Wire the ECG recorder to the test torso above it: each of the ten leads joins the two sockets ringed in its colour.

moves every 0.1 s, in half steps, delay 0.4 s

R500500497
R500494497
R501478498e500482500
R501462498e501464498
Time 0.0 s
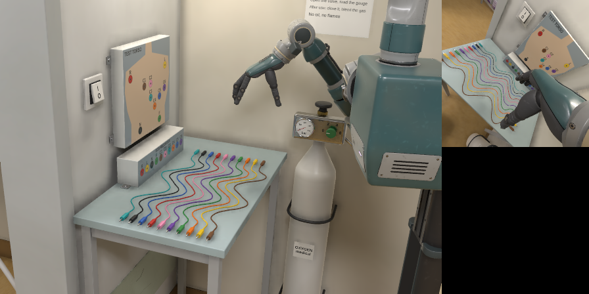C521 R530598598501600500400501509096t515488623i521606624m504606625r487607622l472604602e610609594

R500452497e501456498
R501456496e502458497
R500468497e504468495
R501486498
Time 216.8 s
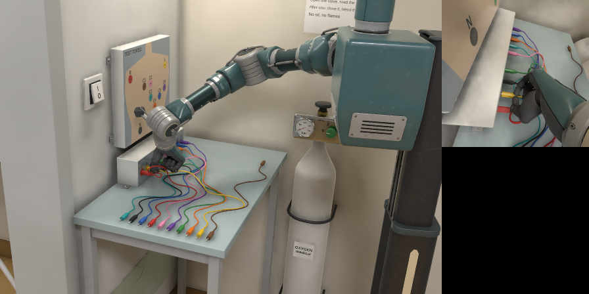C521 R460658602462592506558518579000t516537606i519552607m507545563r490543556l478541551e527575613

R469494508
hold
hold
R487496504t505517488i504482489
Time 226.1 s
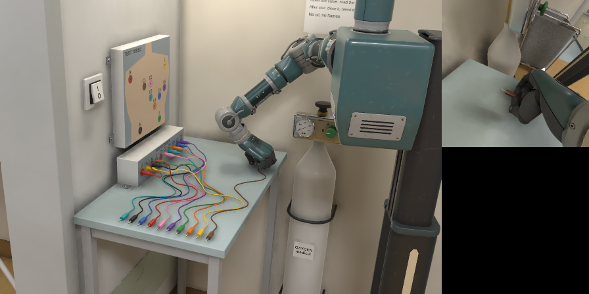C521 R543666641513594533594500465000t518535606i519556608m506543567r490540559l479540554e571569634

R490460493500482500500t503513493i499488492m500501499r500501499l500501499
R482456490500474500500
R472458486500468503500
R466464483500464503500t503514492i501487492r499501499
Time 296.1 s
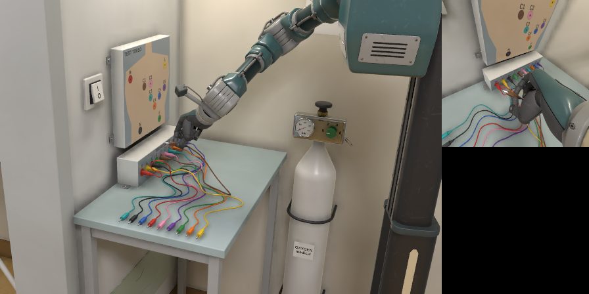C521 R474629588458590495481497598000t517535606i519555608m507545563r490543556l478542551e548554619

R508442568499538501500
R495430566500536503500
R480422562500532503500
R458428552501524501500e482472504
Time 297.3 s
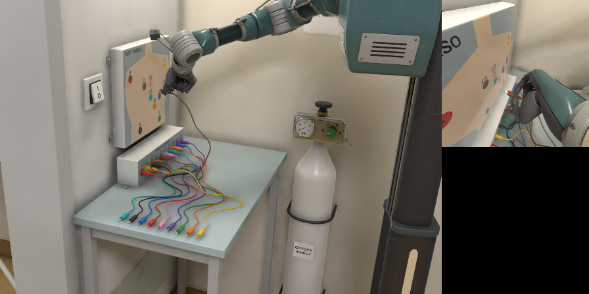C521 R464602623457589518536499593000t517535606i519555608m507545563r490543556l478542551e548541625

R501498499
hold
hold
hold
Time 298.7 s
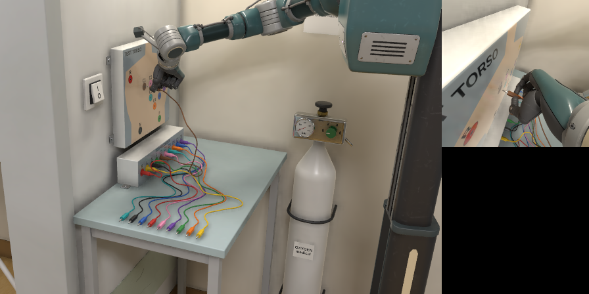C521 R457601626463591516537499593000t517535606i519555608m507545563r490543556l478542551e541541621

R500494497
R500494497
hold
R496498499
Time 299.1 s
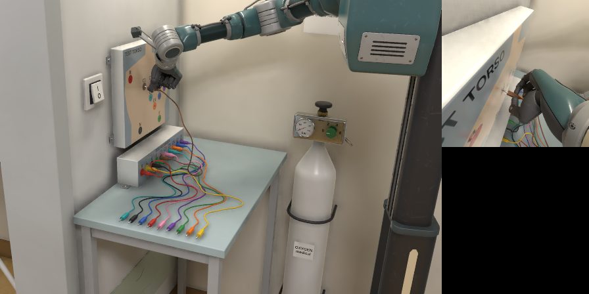C521 R455601627463592516537498593000t517535606i519555608m507545563r490543556l478542551e540542620

hold
R494498500
hold
R496498499t503514493i503485490
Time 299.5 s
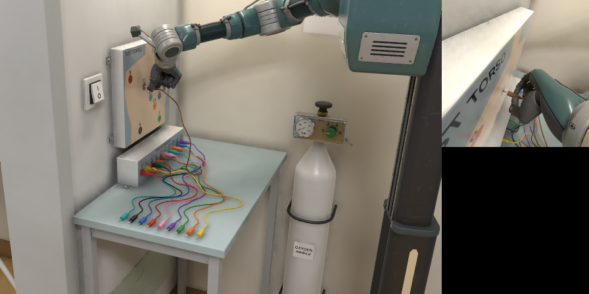C521 R455601627463592516537498593000t517535606i519556608m507545563r490543556l478542551e539542620

hold
hold
hold
R497496497501500504500
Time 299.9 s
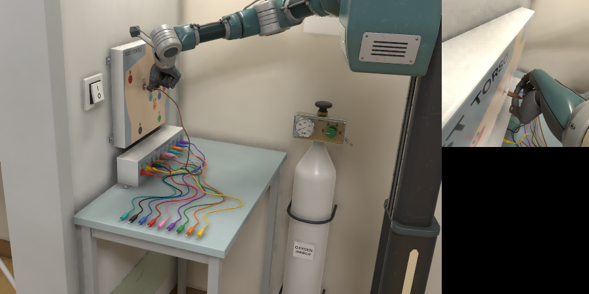C521 R454601627463592516537498593000t517535606i519556608m507545563r490543556l478542551e539542620

R499496496503502509500t505521487i505479483
R499496496504504510500t506526482i506476478
R499494496504504510500i506475478
R496492496504504510500t506527481i507474478
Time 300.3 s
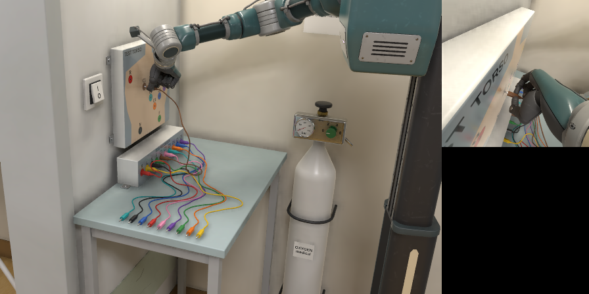C521 R454601627463591516537498593000t517535606i519556608m507545563r490543556l478542551e539542620

R492492497504504510500
R487492498503502509500
R484494501
R483494503
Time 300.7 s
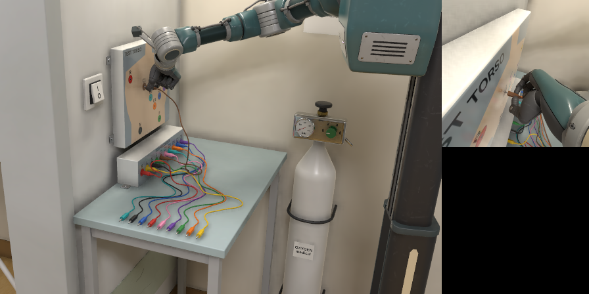C521 R454601627458589520539498592000t517536606i519556608m507545563r490543556l478542551e539542620

R480494503i507473476
R479494504
R482496501e489492497
R477494503t506526480i507473477
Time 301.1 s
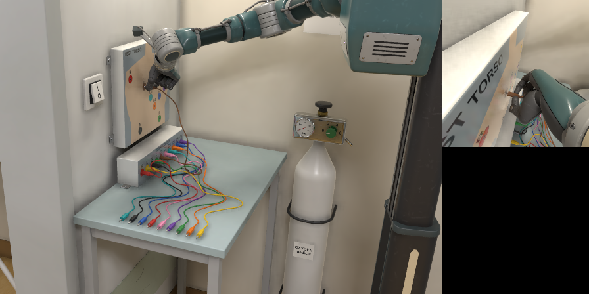C521 R453600627455587521540498591000t516537606i518556609m507545563r490543556l478542551e539543619

R476494504
hold
hold
R480496503
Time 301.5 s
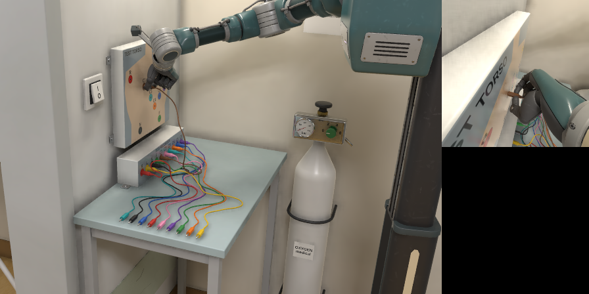C521 R452600628455587522541498591000t516537606i518557609m507545563r490543556l478542551e538543619

hold
R482496501
R494498500500500500500
R506498497t506520487i505477484
R506498497500500497500t502507496i502491495
R504498496t499500500i500501500
R501498496500500500500t499499500
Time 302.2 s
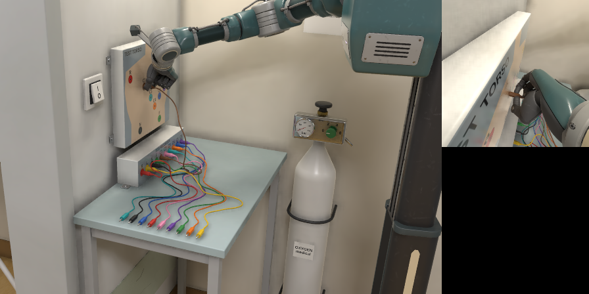C521 R451600628455587522541498591000t514538605i518558609m507545563r490543556l478542551e537542618

Rt500498500i500502500
R503500497t500497500i500502500
Rt500494500i499506499m500500502r500499501l500499501
Rt502493502i499507499m500499506r500499502l500500503
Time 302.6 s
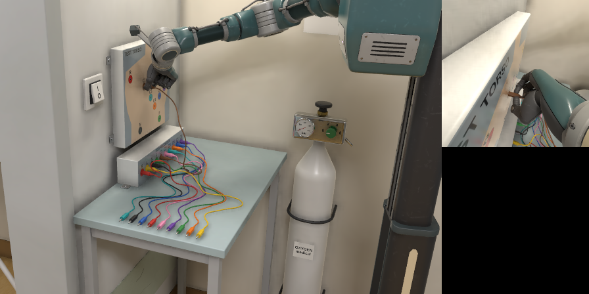C521 R451600628456587522541498591000t514537605i518558609m507545563r490543556l478542551e537542619

Rt503496501i499504499r500498506l500499504
Ri500500499m500500506r500499504l501498506
Rt502500500m500500506r500497504
R509496494r500498504l500500502
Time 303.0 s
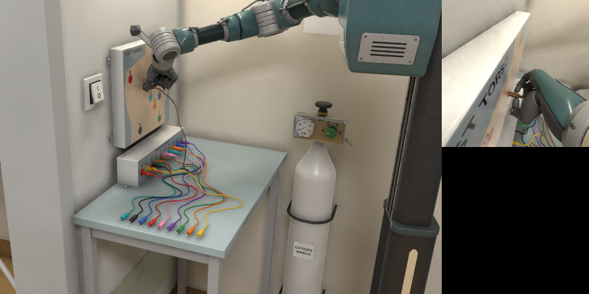C521 R451600628456587522541498591007t514532605i518563609m507545564r490543556l478542552e538542619

R517492492l500500502
R528486489
R537484486r500501501
R543490481500498500500r500501501l501499501
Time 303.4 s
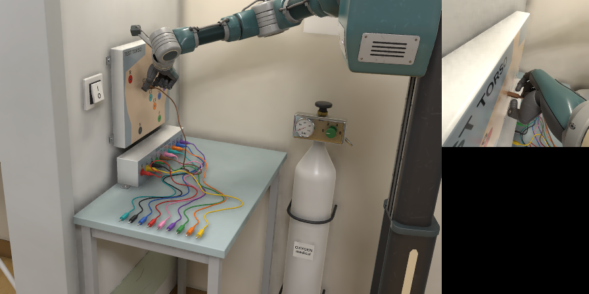C521 R452600628456587522541498591010t517529607i517565608m507544572r490540562l478540558e538542619

R548498475r500501501
R563504467501494499500
R575506457501490499500e544492522
R587512446500484497500e548490523
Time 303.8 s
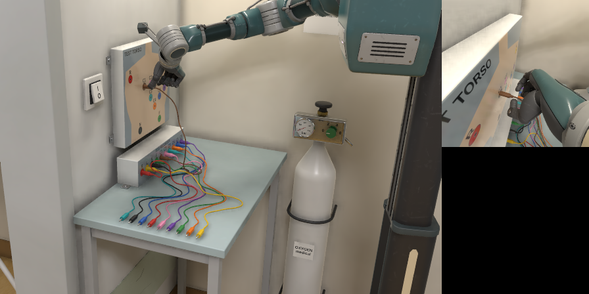C521 R457598626456587522541498591010t517529607i517565608m507544574r490540565l478540559e542542622

R588516436500480497500e545490520
R580522427500474497500e541502513
R569526422499468496500e532506507
R555532421500464494500e523510503
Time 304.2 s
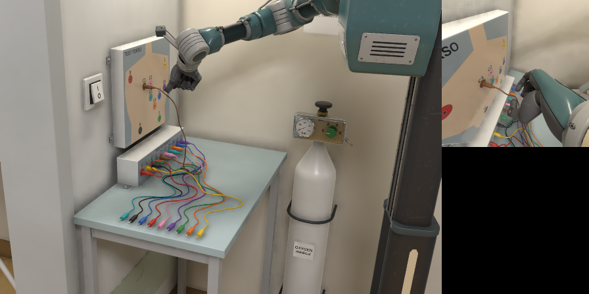C521 R470599618455587520536497593010t517529607i517565608m507544574r490540566l479539560e549541625

R540534424500462494500e511510500
R529536427500462494500
R523534430499462496500
R521532432499462496500
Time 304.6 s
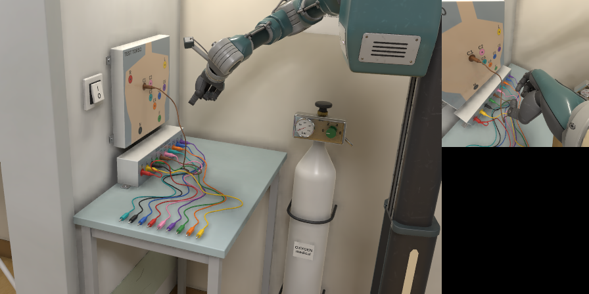C521 R486604603454588510516497599010t517529607i517565608m507544574r490540566l479539560e557541628

R519534434500462494500
R515534435500462494500
R513532434500462494500t500497500i500503500
R513530436499462496500t499491501i499508500e492506494
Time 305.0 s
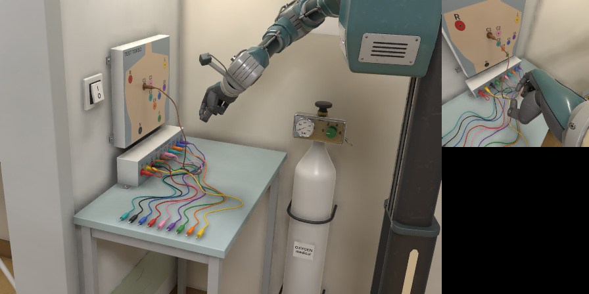C521 R491611589456590498489497599010t517529607i517565608m507544574r490540566l479539560e558544628

R513532436499462496500t497487501i498513500
R513532436499462496500t497484508i498516508
R512530435500462494500t498485514i498517517
R512528435500462494500t500488514
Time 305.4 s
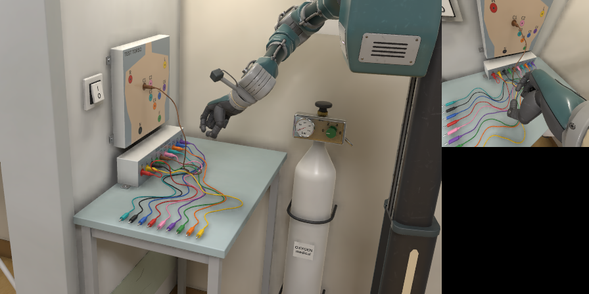C521 R495619575463592487462497593013t517528607i517567608m507544574r490540566l479539560e557548626

R512528438500462494500
R512526438499462496500e485508490
R513524436499462496500e480506488
R512524435499462496500e479508487
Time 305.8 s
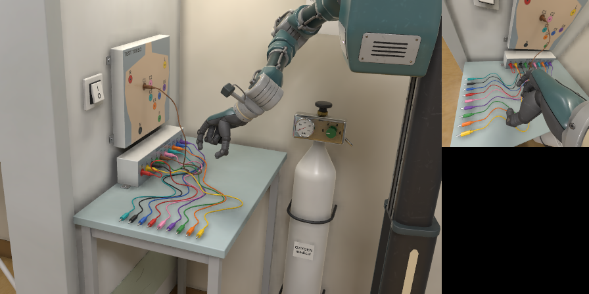C521 R497625562471593478439500579043t514508619i514589622m507544574r490540566l479539560e555551623

R511524436500462494500e478510486
R511526434500462494500e475512483
R509528435500462497500e472512477
R505536439500466497500
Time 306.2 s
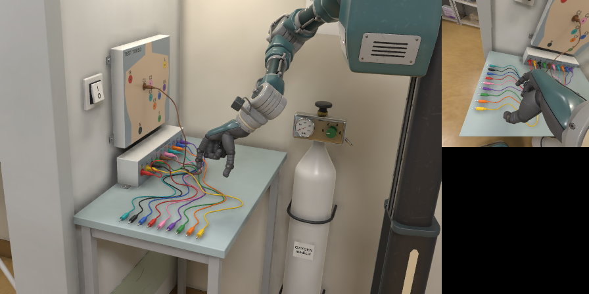C521 R500631549482594471420503559047t515504624i514590625m507544574r490540566l479539560e551554620

R501542446500470497500
R498544460499478496500
R499540476500488497500
R500530489500494500500
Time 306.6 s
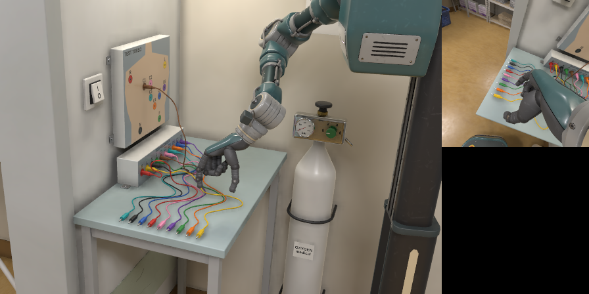C521 R502637536494594467407506536047t515504624i514590625m507544574r490540566l479539560e546557616

R500520494
R500510497500500500500
R500504497
hold
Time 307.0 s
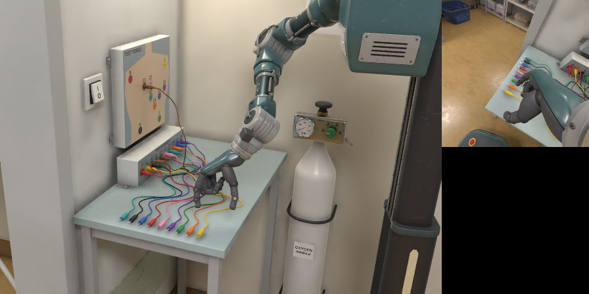C521 R502646529501594467403509523047t515504624i514590625m507544574r490540566l479539560e541561611

hold
hold
R501506499
R501516499e497504497
R501526499e499508493
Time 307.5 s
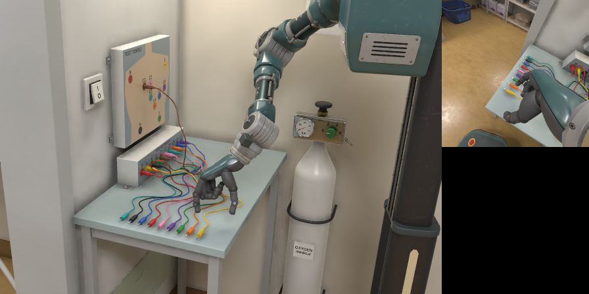C521 R501648529501594467403509522047t515504624i514590625m507544574r490540566l479539560e541562610

R501532499e502512490
R501536499e506516489
R503538497499500501500e504518487
R501532499
R501524499
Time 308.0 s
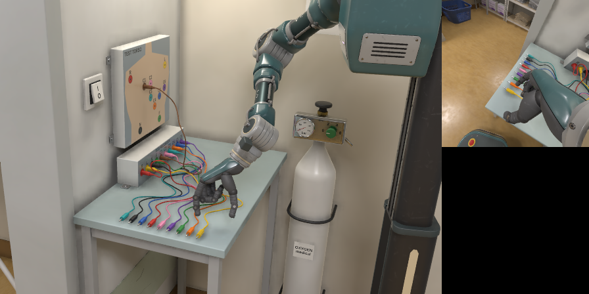C521 R501651529501594467403509522047t515504624i514590625m507544574r490540566l479539560e541563609

R501516499
hold
R501502499
hold
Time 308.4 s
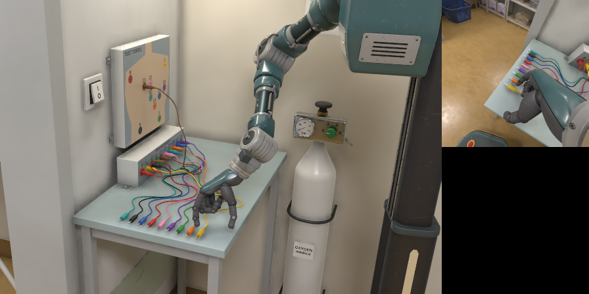C521 R501658529501594466403508522047t515504624i514590625m507544574r490540566l479539560e542567606

R501502499t500503495i501497495
Rt500508500i501492500l500500499
Rt500500499i500499497
Rt497499498i500501498
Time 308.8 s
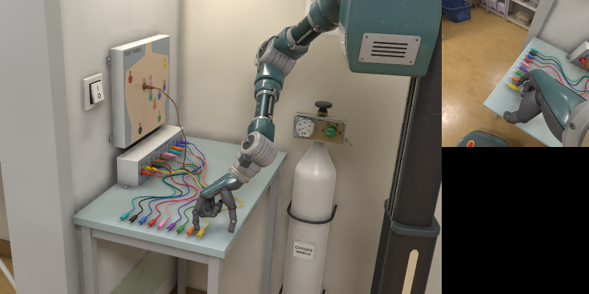C521 R501661529500594466403508522047t515504624i514590625m507544574r490540566l479539560e542568605

R501502496t500500493i500503500
R501506496t501502495i500501500
R501510493501500501500t502511499i501487498m500500499r500500499
R501512493501500504500t500500499i500498497m500500501r500500501l500500501
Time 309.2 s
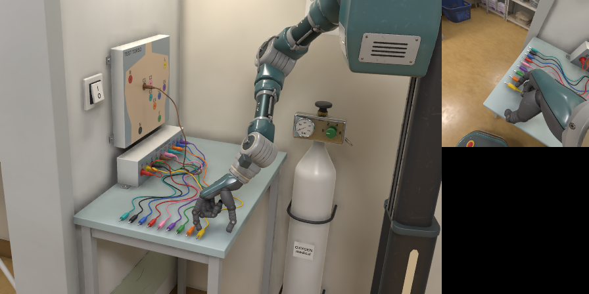C521 R501661529500594466403508522041t515508622i515585622m507544574r490540566l479539559e542568605

R501514493503500506500t500502492i500499492r500500501
R501514496501500507500t500499493i500502492
R500512494501500507500t500502493i500496491
R501510496t501504495i501496493
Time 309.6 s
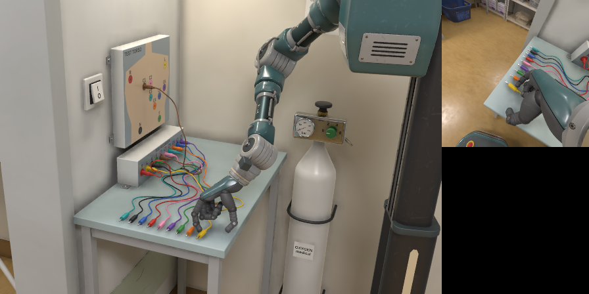C521 R501663528500594467403508522033t516514618i516580621m507544573r490540565l479539559e542569604

R501506496503502506500t501504496i501496496
R501504496501500507500t501504498i501496498
R503502497500500506500t500504500
Rt500508499i501492498m500500498r500500498l500500498
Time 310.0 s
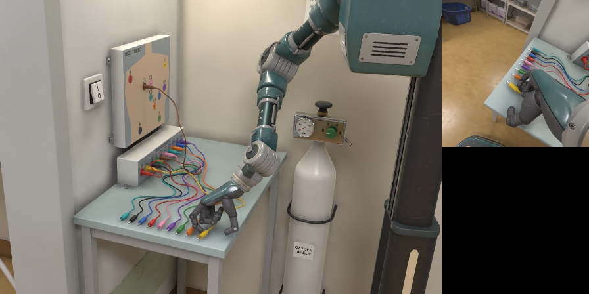C521 R501666528496595468402503522032t516514609i516579610m507544575r490540566l479539560e544572602

Rt500501500i500498500m499500500r500500499l500500499
Rt500503499i500496499m500500499
R500500497t501510497i501490497m500500497r500500498l501501498
Rt500501500i500496501m500500501r500500501l501500501
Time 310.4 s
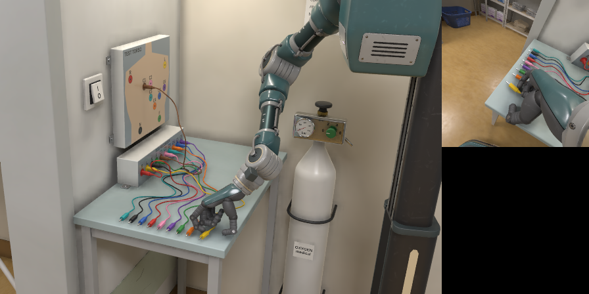C521 R501666527492594468402500522024t516520607i517575607m507544575r490540566l479539560e545573601

Rt501501501
R501500499t501503500i501496500m500500501r500500501l500500501
Rt502514495i503486493m500500497r500500497l500500498e494496500
Rt500499501i500501501m500500501r499500500l500500501
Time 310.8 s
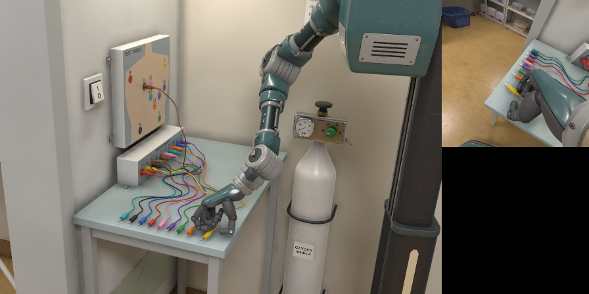C521 R501666527492594468402500522012t517528605i518565605m506544572r490540564l479539558e545573601

Ri498507503m500500501r500500501l500500501
hold
hold
Rt500499500
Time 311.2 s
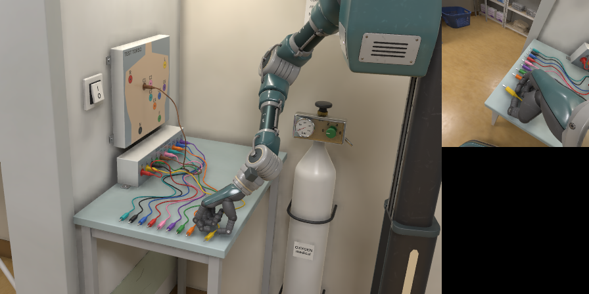C521 R501666527492594468402500522001t518534603i519557603m506544572r490540564l479539558e545573601

hold
R501500496
R500500492
R499498487503500500500
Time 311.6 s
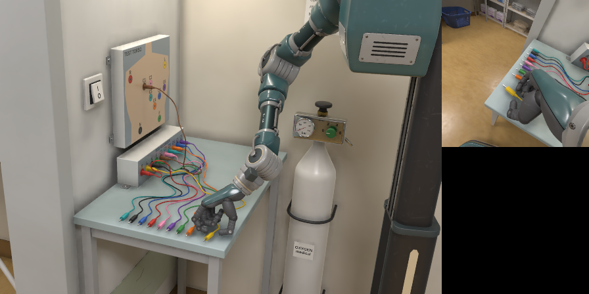C521 R501667527492594468402500522014t517527607i517567608m506544574r490540566l479539560e545573601

R497498486
R500502489
R501506496
R501506499
R501504499
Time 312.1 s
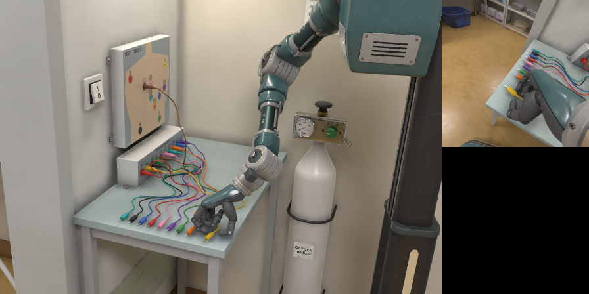C521 R501667526492595469402499522014t517527606i517567608m506544574r490540566l479539560e544574600

R501506499
R501506499
R501500499
hold
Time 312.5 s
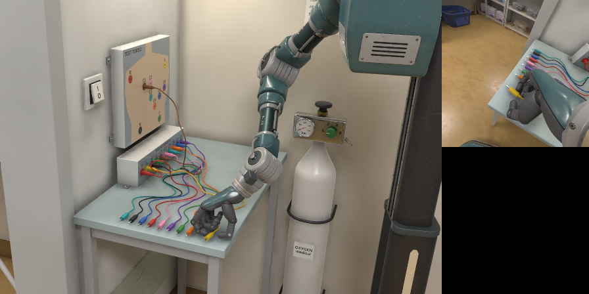C521 R501667525492595469402499522014t517527606i517567608m506544574r490540566l479539560e544574599

hold
hold
hold
Rt499500501
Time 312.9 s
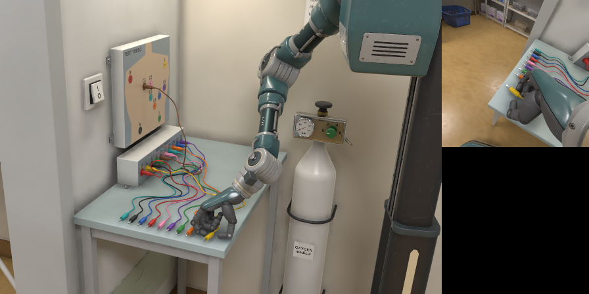C521 R501668525493595469402500522013t518527606i517567608m506544574r490540566l479539560e544575599

Rt499502500i500498500
Rt500505500i501495500
hold
R500500497i500495500
Rt500502500i500495500
Ri501495500
Rt500502500i501495500
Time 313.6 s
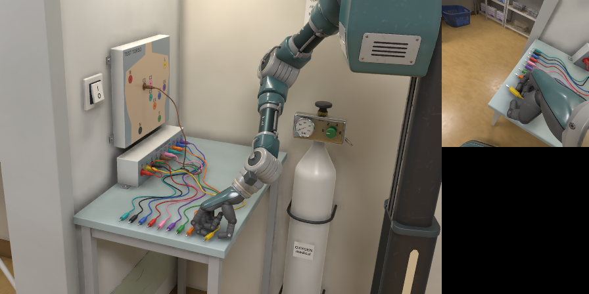C521 R501668525493595469402500522011t517528606i518565608m506544574r490540566l479539560e544575599

Rt500503500i501495500
Rt500501499i500498499
Rt501507497i501494496m500500498r500500498l500500498
Rt501512493i502489492m500500497r500500497
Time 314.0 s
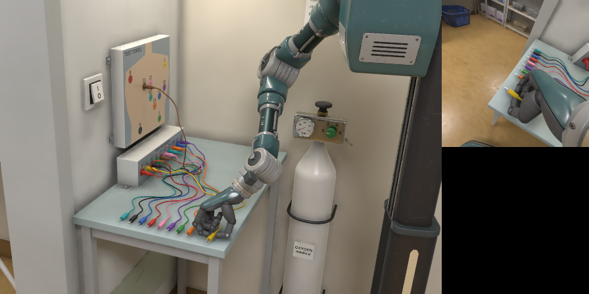C521 R501668525493595469402499522004t518532606i518559608m506544574r490540566l479539560e544575599

Rt502514493i503487492m500500497l501500497
Rt502514493i503486492m500500497r500500497
Rm500500497r500500497l501501497
Rt502510495i502489494m500500497r500500497
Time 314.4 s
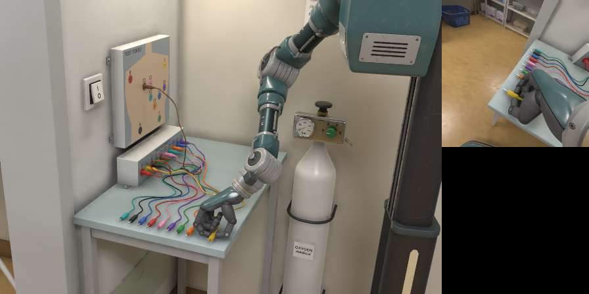C521 R501668525492595469402499522002t517533606i519556608m506544573r490540565l479539559e544575599

Rt501506498i501494497m500500497r500500497l500500498
Rm500500497r500500497l500500498
Rm500500497l500500498
Rt502506497m500500497r500501498l500501498
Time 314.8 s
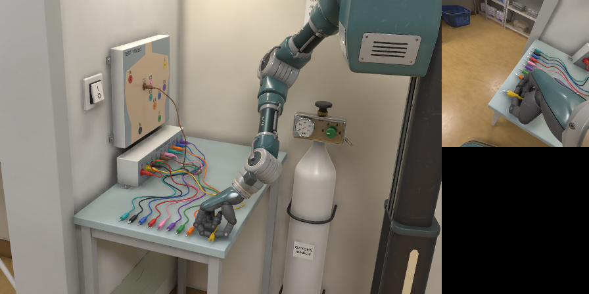C521 R501668525492595469402499522000t517535605i519555607m506544569r490540562l479539556e544575599

hold
hold
Ri501493496m500501499r499501499l500501499
R501502499t501507497
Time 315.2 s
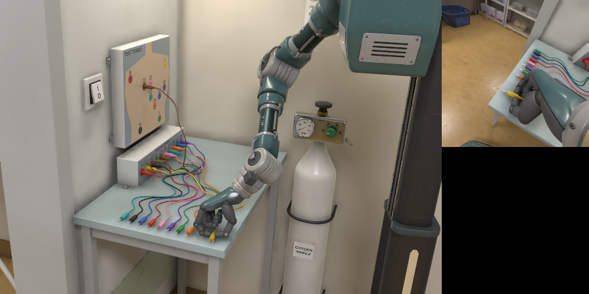C521 R500668525492595469402499522000t517535606i519556608m506544565r491540558l479540553e544575599

Rr499501499
Rt502508496i502491495r500502499
Rt502510495i502490494
Rt502511494i502489493
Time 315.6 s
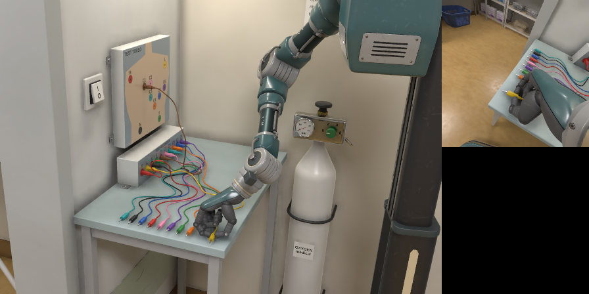C521 R501668525492595469402499522000t518535606i519556608m506544563r490541557l478541552e544575599

R501498499t502513493i503487492
R501494499t502514493i502486491
R500482500500502500500t502510495i500489493
R494466503499506501500t502506498i501494497
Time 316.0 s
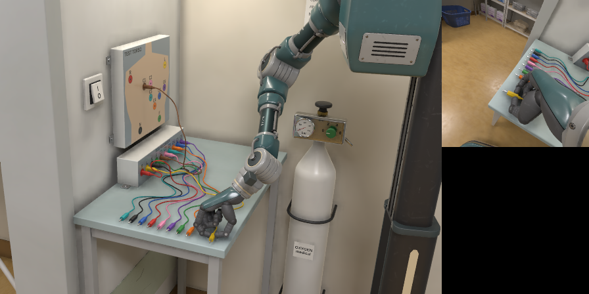C521 R500668525492595469402499522000t518535605i519556608m506545563r490543556l478542551e544575599

R483452508499514501500
R467440521499522501500t501506498e493476521
R453436538499528501500e491470525
R443440553497534503500e495470527
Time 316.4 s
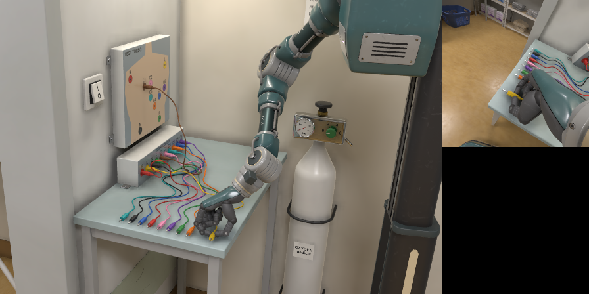C521 R501666525492595469403500522000t518535605i519555608m506545563r490543556l478542551e544574600

R440448564497538503500e500474525
R441454572499538504500t501507497i501493496e501474524
R447460577500538503500i501493495e504476524
R455464583500538503500t501509496i502491495e508476526
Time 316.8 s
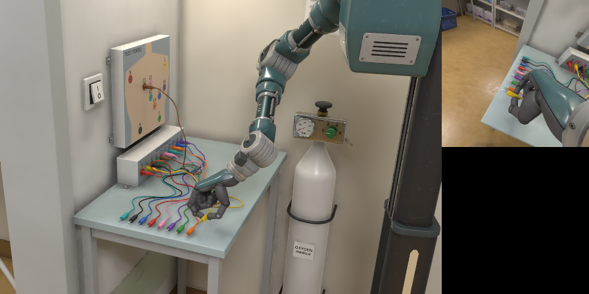C521 R496657529488594469406499533001t518535606i519556608m506545563r490543556l478542551e543570604

R464468589499538504500e514476528
R475470592499538504500e518474530
R485470596500538503500e522474531
R496468599500538503500e529472533
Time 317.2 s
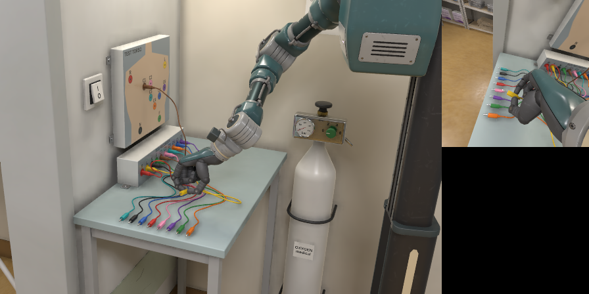C521 R481645545477593473420497560001t518535606i519555608m506545563r490543556l478542551e543564609

R506470600499538504500e534470534
R513470602499536504500e536466534
R517470601499536501500e536466534
R522470599499534501500e538464533
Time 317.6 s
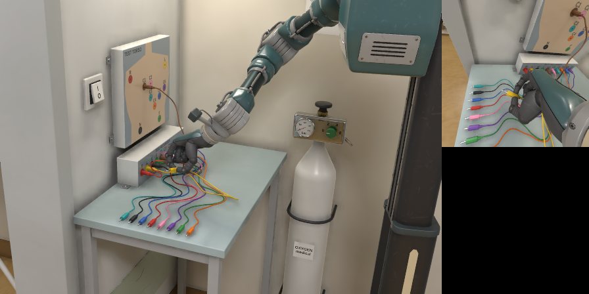C521 R475638565468592480439496579000t518535606i520555608m506545563r490543556l478542551e547559615

R526470598500532503500e541464530
R530470599500532503500e542460529
R533468597499532501500e542460526
R533466597499532501500e541458524
